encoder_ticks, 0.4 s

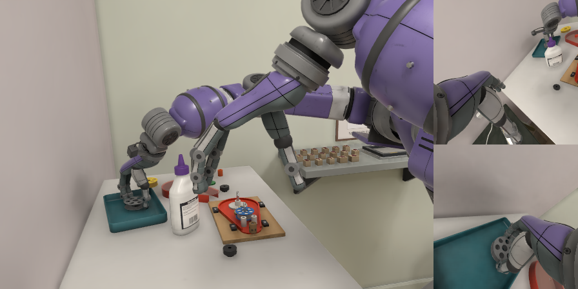R joints 133 13 -113 56 -107 76 -91, 713 -135 920, 0 0 -100, 75 -66 0, 49, tips 14 14 124, 24 79 125, 6 77 125, -10 43 56. L joints -42 105 112 118 91 -89 32, 458 285 1108, 0 0 -100, -98 20 0, 96, tips 15 12 123, 21 -106 124, 4 -106 125, -13 -107 122. Torso joints 348. Base. Camera 491 721 1261, 1 -97 -23, -100 0 -5
3559,2195,762,2689,826,2912,1016,49,14,14,124,24,79,125,6,77,125,-10,43,56,1566,3239,3317,3385,3085,1033,2414,96,15,12,123,21,-106,124,4,-106,125,-13,-107,122,348,0,0,2048

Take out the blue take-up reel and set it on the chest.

3599,2225,765,2748,839,2934,1018,66,15,6,124,24,86,125,6,87,125,-10,41,63,1567,3239,3317,3385,3086,1033,2414,96,15,12,123,21,-106,124,4,-106,125,-13,-107,122,348,0,0,2048
